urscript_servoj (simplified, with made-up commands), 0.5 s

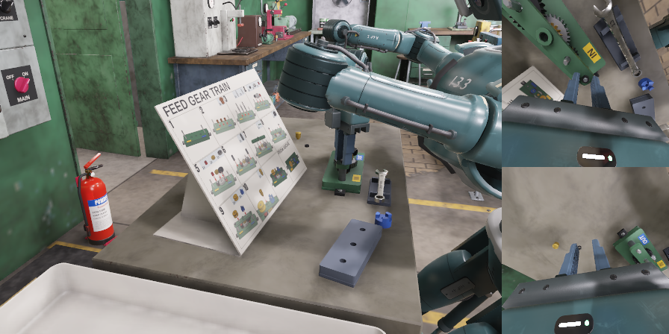R joints 120 75 -105 114 -77 100 -18, 380 -349 987, 1 0 -100, -84 54 0, 26. L joints 106 7 -93 109 -75 84 -43, 315 -49 940, 0 0 -100, -60 80 0, 22. Torso joints 316. Base. Camera 260 812 1274, 29 -88 -39, -95 -30 -2
right: servoj([2.0999, 1.3012, -1.8242, 1.9912, -1.3408, 1.7448, -0.3089])
right: rq_move(194)
left: servoj([1.8440, 0.1272, -1.6229, 1.8940, -1.3152, 1.4722, -0.7485])
left: rq_move(203)
set_torso([0.316])
set_base([0.000, 0.000, 0.0000])

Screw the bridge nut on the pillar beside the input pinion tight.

right: servoj([2.0988, 1.3015, -1.8248, 1.9918, -1.3419, 1.7433, -0.3089])
left: servoj([1.9491, 0.1191, -1.7175, 1.8955, -1.2356, 1.3638, 0.3912])
set_base([0.000, 0.000, -0.0001])
